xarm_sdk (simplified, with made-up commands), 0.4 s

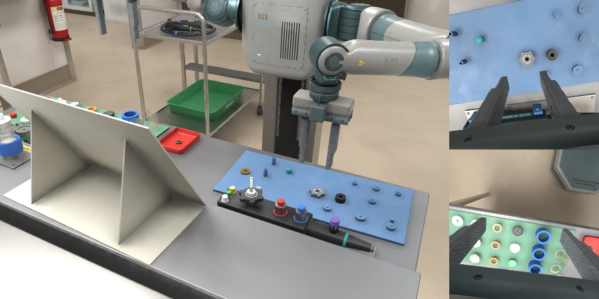R 343 -495 1131, 0 0 -100, 0 100 0, 128. L 586 274 971, 1 0 -100, 2 100 0, 54. Base. Camera 1446 462 1520, -76 -39 -52, -45 89 -1
right.set_servo_cartesian([343.4, -495.2, 1131.3, 179.8, -0.1, -180.0])
right.set_gripper_position(850)
left.set_servo_cartesian([585.8, 274.1, 971.3, 179.9, 0.7, 178.6])
left.set_gripper_position(357)
base.move(0.0, 0.0, 0.0)

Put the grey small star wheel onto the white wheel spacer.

right.set_servo_cartesian([344.1, -495.1, 1131.1, 180.0, -0.1, -180.0])
left.set_servo_cartesian([570.9, 284.1, 891.3, 179.9, 0.1, 178.6])
base.move(-0.1, 0.1, 0.0)
